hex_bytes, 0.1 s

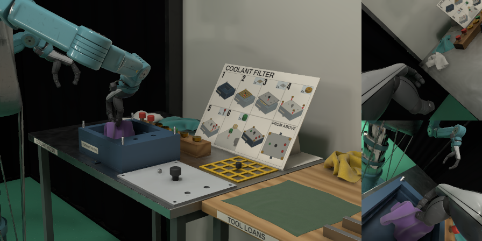R -213 415 1644, 0 100 0, -61 0 79, 0, tips 14 41 123, 22 55 124, 4 57 125. L -454 343 2011, 8 100 4, -88 9 -46, 51, tips 15 -14 125, 21 -80 125, 4 -81 125. Base. Camera 511, 0 24 97, 100 0 0

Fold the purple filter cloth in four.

805794813800800800FFF80080080080080080080080080080080080080080080075F800800800800800800800800800800800800
